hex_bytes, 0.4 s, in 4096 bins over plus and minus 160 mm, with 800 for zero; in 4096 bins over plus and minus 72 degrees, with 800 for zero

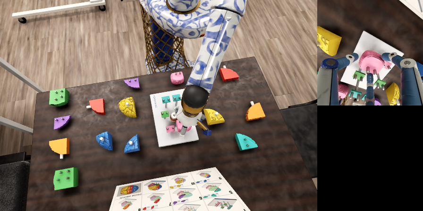R 88 720 215, 0 100 -3, -99 -1 -15, 64, tips 0 -40 146, 35 20 146, -35 20 146. Base. Camera 1566, -3 92 38, 100 3 0

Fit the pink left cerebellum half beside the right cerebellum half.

62E7EE56A8037F57038BC800800800800800800800800800800800800
